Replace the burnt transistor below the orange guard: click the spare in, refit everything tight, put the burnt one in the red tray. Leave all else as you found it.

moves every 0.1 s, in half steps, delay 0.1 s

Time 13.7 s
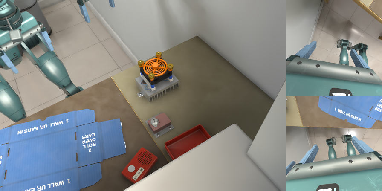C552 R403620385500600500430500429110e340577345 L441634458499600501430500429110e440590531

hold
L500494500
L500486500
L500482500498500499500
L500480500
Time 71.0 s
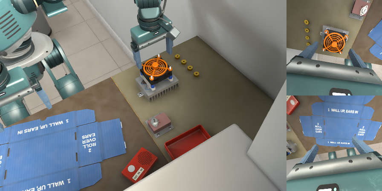C552 R413620334500600500414500450110e341576312 L492637394500600500413500450099e486595467

L501528498
L501546498
L500556500
L500546500
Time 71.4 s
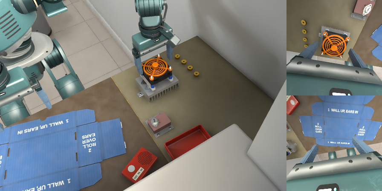C552 R413620334500600500414500450110e341576312 L492645394500600500413500450099e486596468

L500530500
hold
L500504500
hold
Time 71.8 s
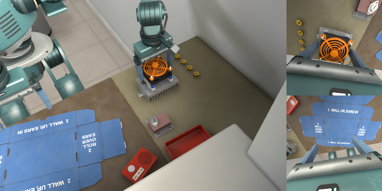C552 R413620334500600500414500450110e341576312 L492650394500600500413500450099e485596468

L500500500499498502478
hold
L502500501500500500500
hold
L500500500
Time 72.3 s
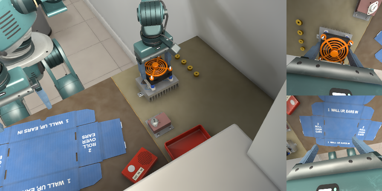C552 R413620334500600500414500450110e341576312 L492650394499600500414499449082e485596468

hold
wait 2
L500494500
L500488500
L500476500
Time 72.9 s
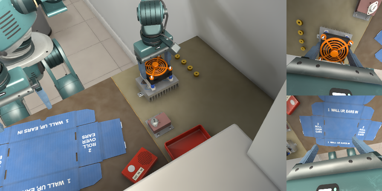C552 R413620334500600500414500450110e341576312 L492649394500600500414500450081e485596468

L500466500
L500456500
L497452501
L489458498
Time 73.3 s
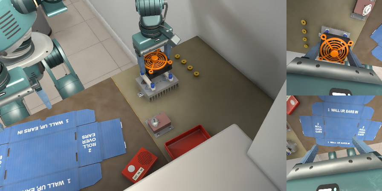C552 R413620334500600500414500450110e341576312 L492641394500600500414500450081e485596468

L477468496
L462482493
L447490491
L434496489
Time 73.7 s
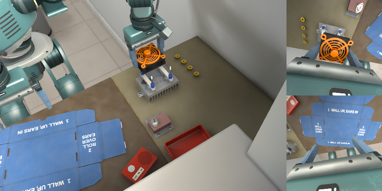C552 R413620334500600500414500450110e341576312 L487635393500600500414500450081e486595466

L428500487
L427500489
L427500489
L428500487e509508461
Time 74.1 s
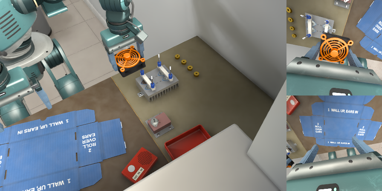C552 R413620334500600500414500450110e341576312 L469635390500600500414500450081e487598462

L428500487
L434502489
L441508490
L455520494
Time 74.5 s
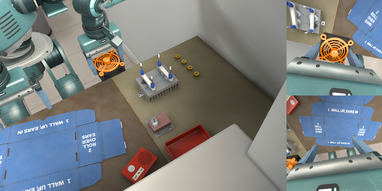C552 R413620334500600500414500450110e341576312 L454636387500600500414500450081e489600452

L470532496
L483548497
L492562498
L498570499
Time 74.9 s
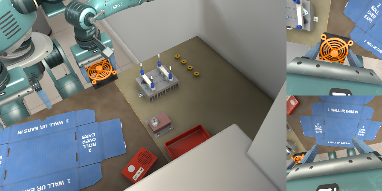C552 R413620334500600500414500450110e341576312 L448644387500600500414500450081e489604447

L500570500
L500566500
L500560500
L501550498
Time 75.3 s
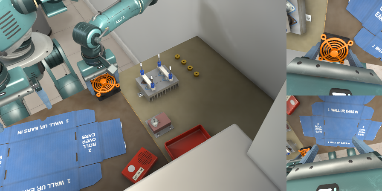C552 R413620334500600500414500450110e341576312 L448660387500600500414500450081e488609450

L501538498
L500524500
L500514500
hold
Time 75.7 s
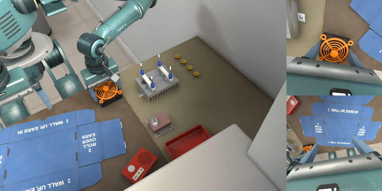C552 R413620334500600500414500450110e341576312 L448667386500600500414500450081e487612450

hold
L500504500
hold
L500506500
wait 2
L500504500
L500502500500500500519
hold
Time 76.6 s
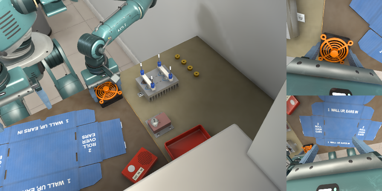C552 R413620335500600500414500450110e341576312 L448667386500600500413500450081e487612451

hold
hold
L499498502
L499486502
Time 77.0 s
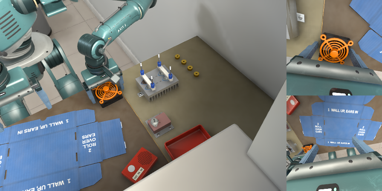C552 R413620334500600500414500450110e341576312 L448668386500600500413500450100e487612451

L500470500
L501444498
L502420501
L508406502
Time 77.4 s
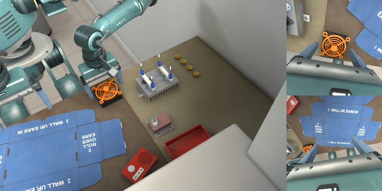C552 R413620334500600500414500450110e341576312 L448658386500600499413500450100e488610450

L517404503501500498460
L542420504501500498460
L571446506502500501460
L593472509502500501460
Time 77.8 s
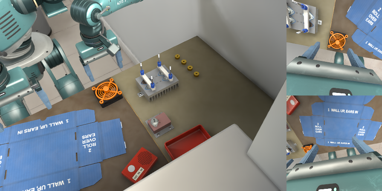C552 R413620334500600500414500450110e341576312 L455639387500600500413500450085e489603450

L602490510500500500460
L600498509500500500460
L591500508501500498462
L565502504
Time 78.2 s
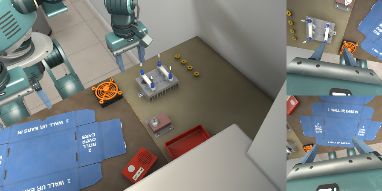C552 R413620335500600500414500450110e341576312 L474637389499600500413500450059e488598461

L538502502
L518500501
L504500500
hold
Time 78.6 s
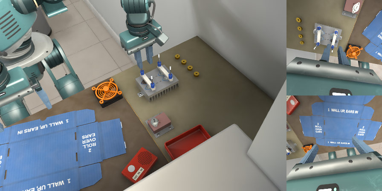C552 R413620334500600500414500450110e341576312 L484637390500600501413500450024e487598463

hold
hold
L500510500
L500524500
L500546500
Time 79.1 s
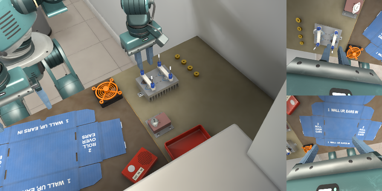C552 R413620334500600500414500450110e341576312 L484639390500600500413501450024e487598463

L500564500
L500568500
L500562500
L500542500497498501500
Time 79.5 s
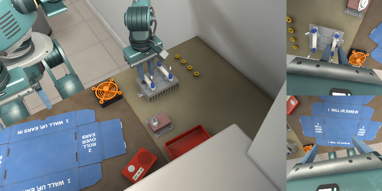C552 R413620334500600500414500450110e341576312 L484652390500600501413501450024e486599464

L500524500
L500510500
hold
hold
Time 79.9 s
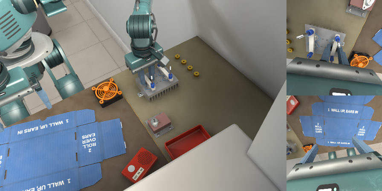C552 R413620334500600500414500450110e341576312 L484657390500600500414500449024e486600465

L500500500500500500485
hold
hold
hold
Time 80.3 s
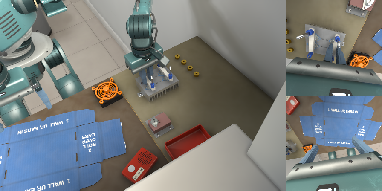C552 R413620334500600500414500450110e341576312 L484657390500600500414500449012e486600465

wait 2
L500494500
L500488500
L500478500e501490498
L500466500e501488498
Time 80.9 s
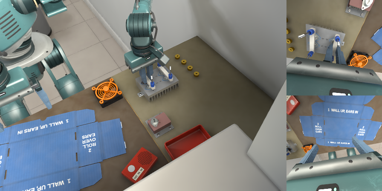C552 R413620334500600500414500450110e341576312 L484656390500600500414500449012e486600465

L500454500e502488497
L500446500e502490497
L500446500e501498494
L498450499e503496490
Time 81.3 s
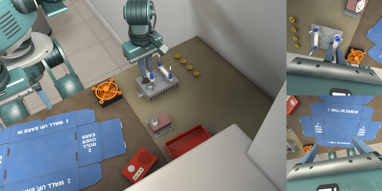C552 R413620334500600500414500450110e341576312 L484644390500600499414500449012e487597465

L492462493
L486470485
L475482471
L465492461
